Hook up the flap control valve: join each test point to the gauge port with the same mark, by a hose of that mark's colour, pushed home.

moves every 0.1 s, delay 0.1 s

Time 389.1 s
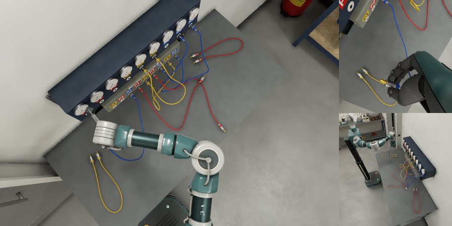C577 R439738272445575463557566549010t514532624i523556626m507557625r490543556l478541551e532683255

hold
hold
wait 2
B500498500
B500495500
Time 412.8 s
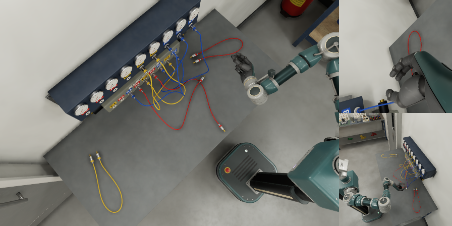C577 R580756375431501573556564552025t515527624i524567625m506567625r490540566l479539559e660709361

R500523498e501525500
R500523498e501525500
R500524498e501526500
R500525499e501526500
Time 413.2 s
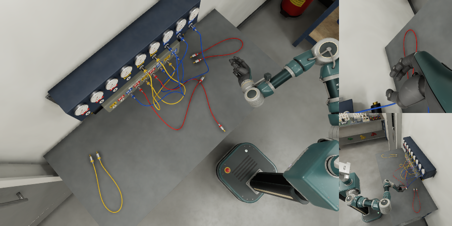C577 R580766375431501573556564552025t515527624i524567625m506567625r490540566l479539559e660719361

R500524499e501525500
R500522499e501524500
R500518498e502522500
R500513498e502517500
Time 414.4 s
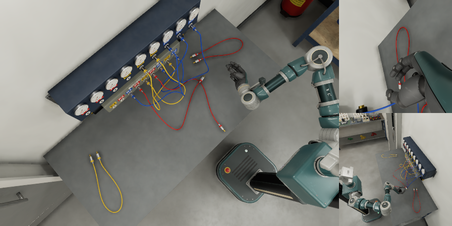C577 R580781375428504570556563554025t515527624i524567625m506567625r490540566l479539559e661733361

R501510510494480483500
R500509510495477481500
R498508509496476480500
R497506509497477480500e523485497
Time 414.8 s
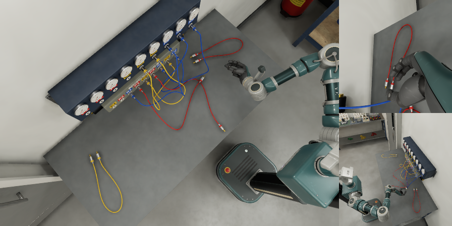C577 R580785379416526547553554565025t515527624i524567625m506567625r490540566l479539559e674730362

R496506508498477480500e520492498
R495505508500477480500e516498499
R495505508501477479500e511500500
R495504508502477479500e506501500
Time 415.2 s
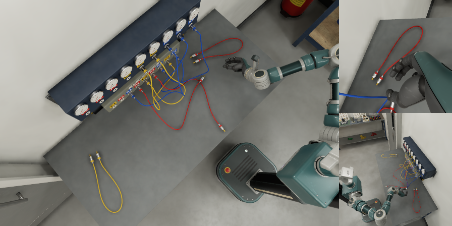C577 R578789382416550519543542580025t515527624i524567625m506567625r490540566l479539559e682726362

R494505507503477480500
R493506507504477480500
R492504507505476480500e491499500
R492505506507476480500e489502501
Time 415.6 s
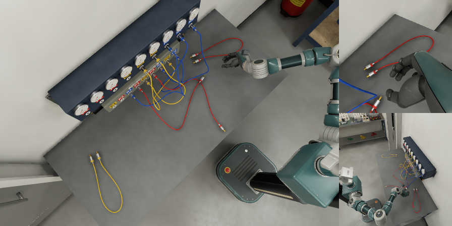C577 R576792385430571497526529592025t515527624i524567625m506567625r490540566l479539559e682725362

R493506506508477481500
R492505506509477482500
R491505505510477482500
R490506505511477483500e481502499
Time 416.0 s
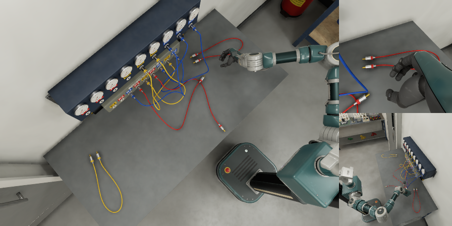C577 R574795387453587487500515599025t515527624i524567625m506567625r490540566l479539559e677724361

R490507505512477483500e482507500
R489508506512477484500
R487508507513478486500
R482514511511481489500
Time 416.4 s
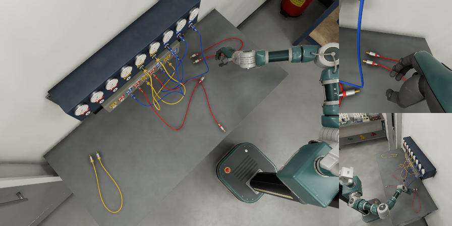C577 R570798390478597491471502596025t515527624i524567625m506567625r490540566l479539559e669725361

R476520516509486492500
R468526521505492495500
R463528524
R463526521501500500500
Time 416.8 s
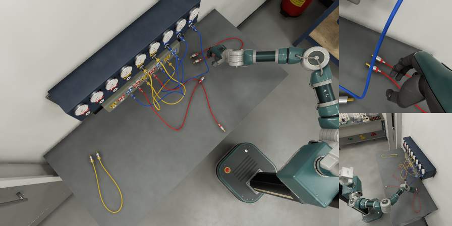C577 R560807398490599498455497589025t515527624i524567625m506567625r490540566l479539559e657730360

R467523517
R474517511
R481513507
R489506503
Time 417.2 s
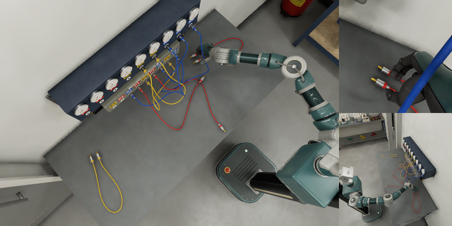C577 R548816405490599498455497589025t515527624i524567625m506567625r490540566l479539559e641742355

hold
R500499499
hold
hold
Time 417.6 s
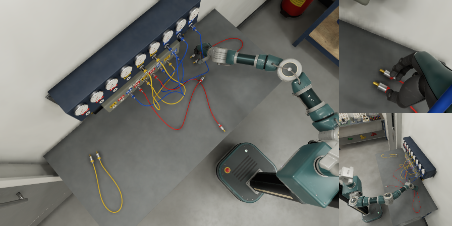C577 R546817406489599499455496589025t515527624i524567625m506567625r490540566l479539559e637745353

hold
R499507498
R498514498
R498519497
R499517498
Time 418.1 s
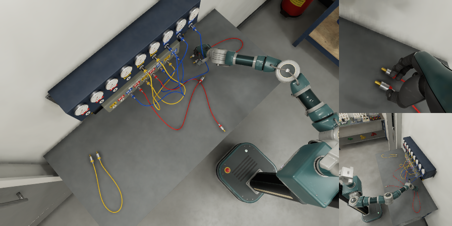C577 R545821406489599499455496589025t515527624i524567625m506567625r490540566l479539559e636747353

R500516498
R501514498
R500512498
R501510497500501500500m500500501
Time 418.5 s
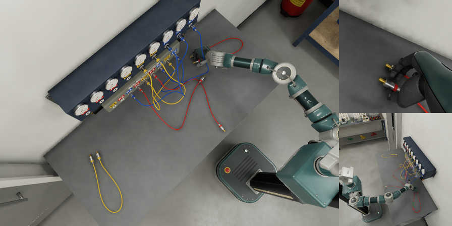C577 R545826406489599499455496589025t515527624i524567625m506566624r490540566l479539559e634752351

R501511497
R501510497
Rt500501500m500503502
hold
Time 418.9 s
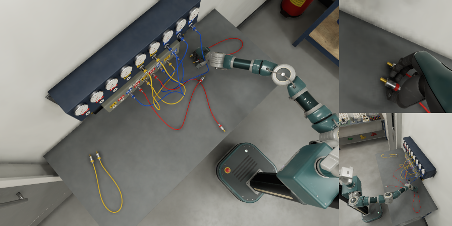C577 R545827405488599500456495590024t515527624i524567625m506565625r490540566l479539559e633753351

Rm500499500
Rt501510498i499496499m500496498r500500498l500500499
Rt502519495i499491498m500490497r500500497l500500497
Rt503527491i499488497m499487495
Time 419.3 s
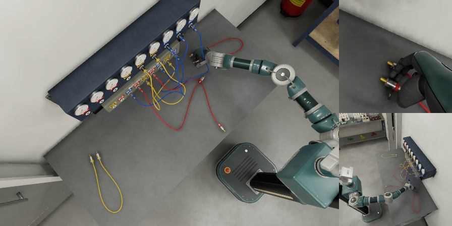C577 R545827405489599499456496590019t515530623i523565625m506563624r490540565l479539559e633753351

R501502499i499490497r500500497l501500497
R501495498t502520492i499490496m499490496r500500497l501501497
R505488496i499489496m500489496
R511483492t501520492r500500497l500500498
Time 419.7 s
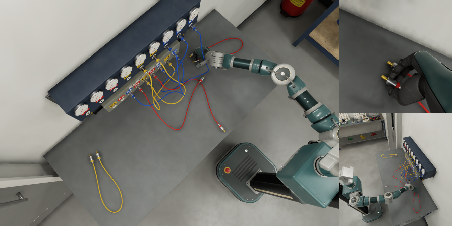C577 R545827405489599499456496590010t516536622i523561624m505560624r490540561l479539555e634753351

R521482486i498489497m500488496l500500498
R531486479500499500500r500501497
R537490475e542478517
R539492474500498500500t502521491m499489494l500501499e543487516
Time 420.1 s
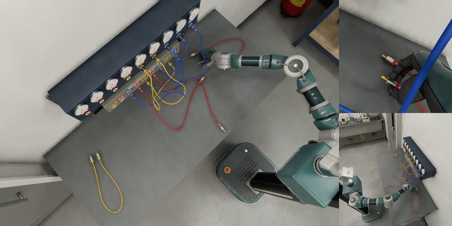C577 R554821400489599499455496589010t516535623i523561624m506560625r490541558l479540553e643743356

R538494474500498500500r499501498e542488512
R538495474500497500500e540491510
R538497474500497499500e537491507
R539498475499497499500m500489495r500501499l500501499
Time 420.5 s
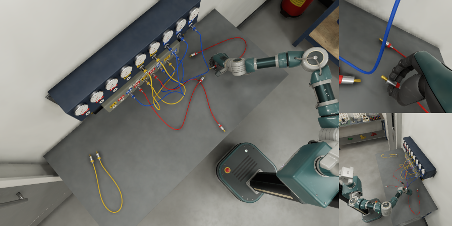C577 R569819390488599499453495588010t516535623i523561625m506560624r490542556l479541552e661737362

R539499474499497500500
R539500474499497500500e543507504
R538501474500497499500e542511502
R538502475500497499500e541510500
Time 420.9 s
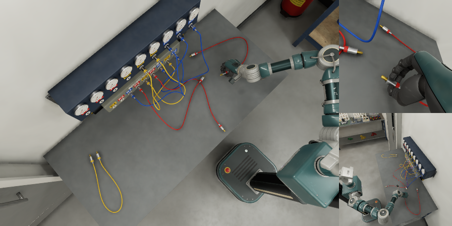C577 R585819380488599498449496586010t516535623i523561625m506560624r490542556l478542551e677736364

R538503475500497500500e539506497
R538504475500497500500e537504495
R538507474e538511494
R538508475t501521492r500501500e539518492
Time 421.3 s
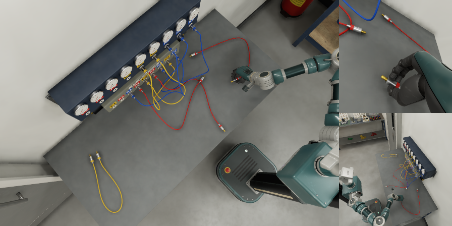C577 R602821369488599498446495584010t516535623i523561625m506560624r490542556l478542551e697740362

R533511478500499500500
R525513483
R515511489
R508510494499500499500
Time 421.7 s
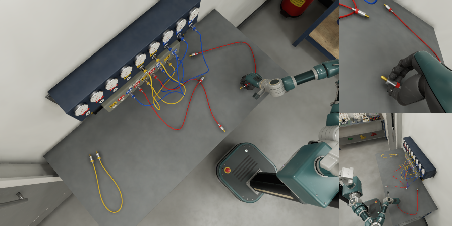C577 R612824363488599498445495583010t516535623i523561625m506560624r490543556l478542551e707745360

R504507497
R501503498
hold
hold
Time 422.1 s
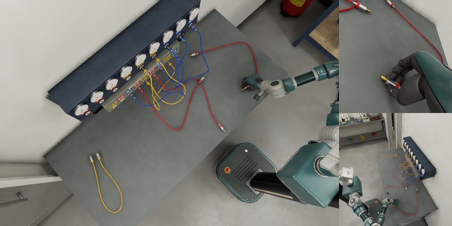C577 R614827362489599497445496583010t516535623i523561625m506560624r490543556l478542551e708746360

hold
hold
hold
R500499500
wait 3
R500500499t500511496i500495498m499494497
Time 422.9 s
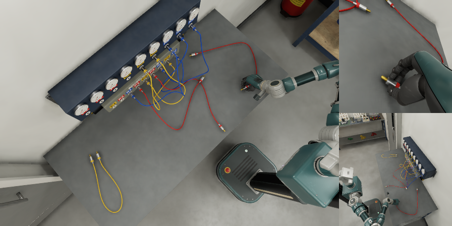C577 R614827362489599497445496583010t516535623i523561625m506560624r490543556l478542551e708746360

Rt500501500i500499500m500499500
Rt500499500i500501500m500501500
Rt500499500i500502500m500502500
Rt500499500i500503500m500502500
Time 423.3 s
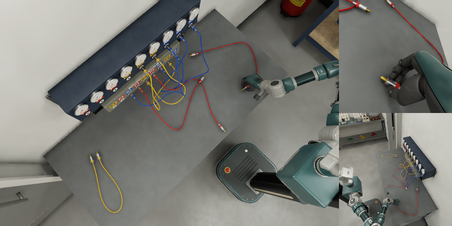C577 R614827363489599497445496583014t516533623i523562625m506561625r490543556l478542551e708746360

Rt500498500i500503500m500502500
Rt500494500i500504500m500505500r500498503l500499503
Rt500494500m500505500r500499503
Rt500495501i501503501r500498506l501498506
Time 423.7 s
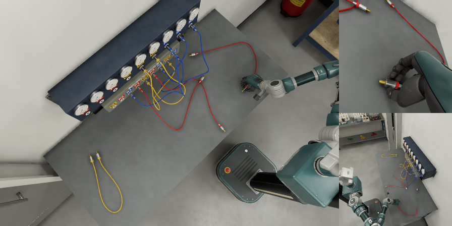C577 R614827363489599497445496583021t515529623i523566625m506566625r490542557l478541552e708746360

hold
R500496499l500500503
R500489499r500500502l500500502e506504497
R501482499r500500502l500500502
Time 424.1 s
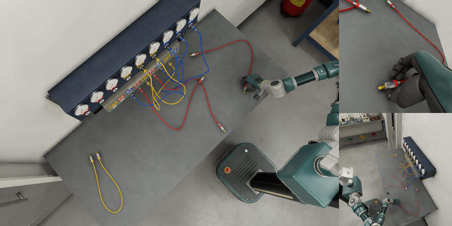C577 R614826363489599497445496583028t515525624i524568626m506568625r490541562l478540557e708746360

R504477500r500500502
R507475503r500500502
R510478505
R509484505r500499501l500500501
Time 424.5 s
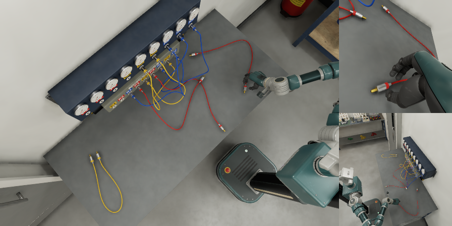C577 R616817364489599497445496583028t515525624i524568626m506568625r490541565l478539559e713746358

R505491502
hold
hold
R502489501501501500500t500502500i500498500m500498501
R507479505501503500500t500507499i499496499m500498500l501500499
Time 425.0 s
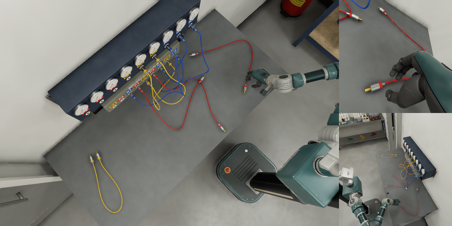C577 R618814365489599497445496583028t515525624i524568626m506568625r490540566l478539560e717745356

R517471514500506500500t500502500i500499500l501500500
R526472523500509500500
R533475530500511500500i500501500
R535481532500511500500
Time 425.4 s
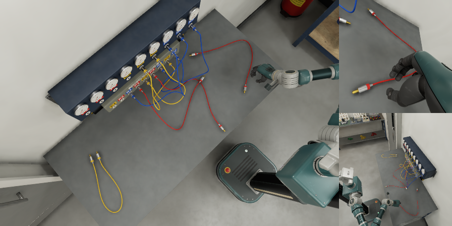C577 R625804372489599499453496588023t515528624i524566626m506566625r490540566l479539560e727746350

R536486533500511500500t500499500
R536489534500511500500
R534492531500510500500
R530493527501508500500
